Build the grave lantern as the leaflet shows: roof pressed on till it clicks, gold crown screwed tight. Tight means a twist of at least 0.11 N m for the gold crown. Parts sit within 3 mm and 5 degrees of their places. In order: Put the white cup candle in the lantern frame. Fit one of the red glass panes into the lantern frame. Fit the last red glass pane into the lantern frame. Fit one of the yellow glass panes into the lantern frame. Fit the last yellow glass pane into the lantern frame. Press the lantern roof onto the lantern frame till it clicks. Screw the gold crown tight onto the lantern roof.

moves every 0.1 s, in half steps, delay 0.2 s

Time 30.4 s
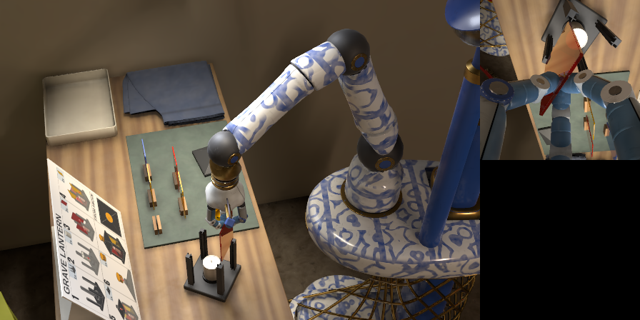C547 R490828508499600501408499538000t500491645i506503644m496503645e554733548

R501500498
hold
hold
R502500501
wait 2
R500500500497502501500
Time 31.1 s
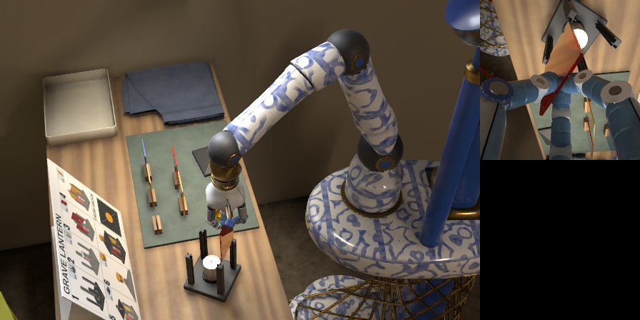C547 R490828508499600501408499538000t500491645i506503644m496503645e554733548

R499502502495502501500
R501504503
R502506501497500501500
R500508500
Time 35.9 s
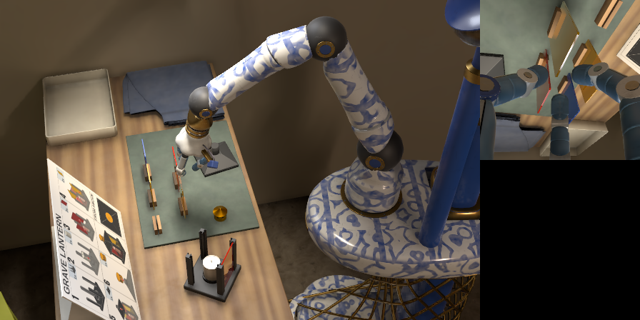C547 R461844571477597508403478490026t500479646i518511647m482510647e544738567

R466512575505486508500
R477518549504490505500
R488522523
R496514507501498503500
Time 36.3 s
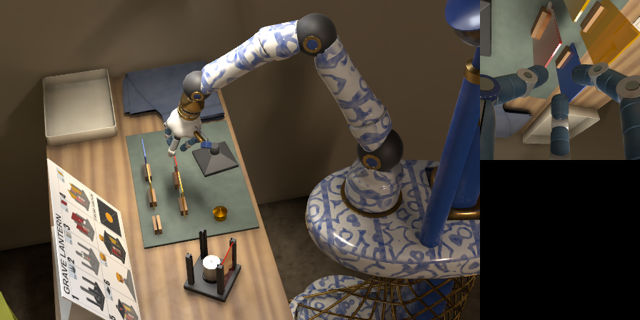C547 R452847589471595509406473477026t500479646i518511647m482510647e540743577

R499504502
R500500500502500501500
hold
R501500498
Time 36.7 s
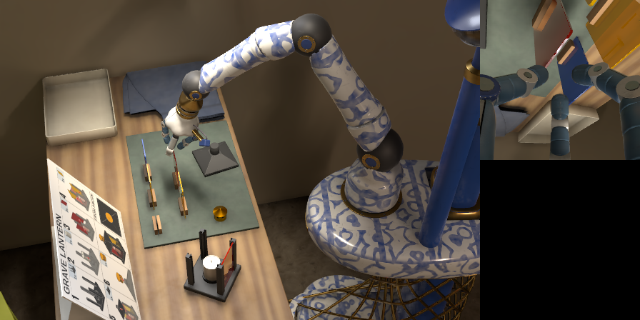C547 R450850593469595509407472475026t500479646i518511647m482510647e538745579

Rt500497500i503501500m497502500
R500504500497500493500t500496500i503502500m496502500
R497508501496502488500
R496514502494502480500
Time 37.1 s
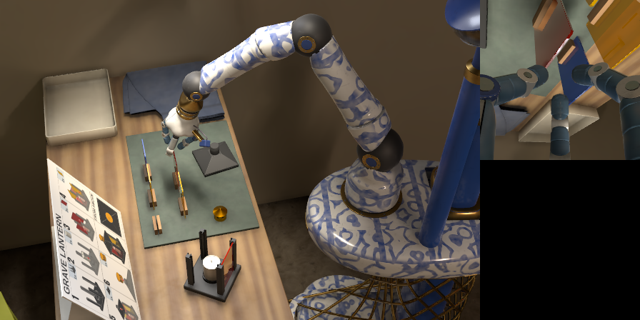C547 R451850593469595509407472475027t500479646i519511647m482510647e538745578

R496516502492502474500
R496518502490502473500
R497520501490502473500
R499526502492502479500
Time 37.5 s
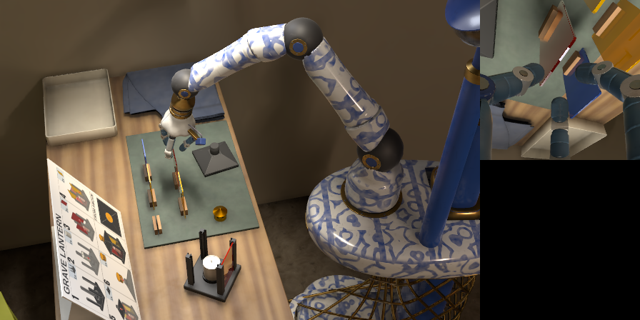C547 R451852593480598506405482476034t500475646i521512647m478512647e532750581

R498532503495500485500
R499530502
R500524500
R501514498500500500500
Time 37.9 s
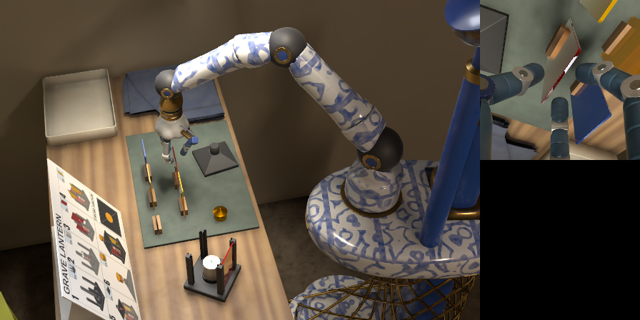C547 R450858593498600499403498478034t500475646i521513647m478512647e525759584

hold
hold
hold
hold
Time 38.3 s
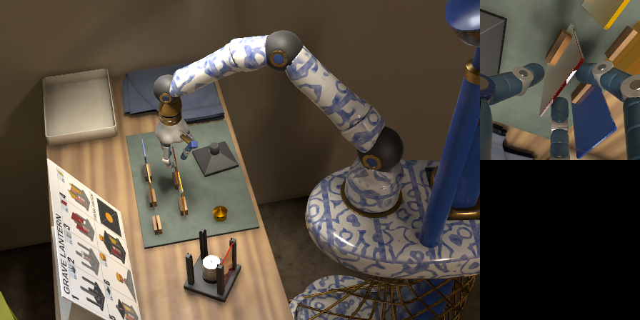C547 R451862593499600499403499477034t500475646i521513647m478512647e523761585

Rt500502500i497498500m503499500
Rt500504500i496497500m505498500
Rt500504500i496497500
Rt500504500i495497500m505497500
Rt500504500i495497500m505497500
Rt500504501i495497500m505497500
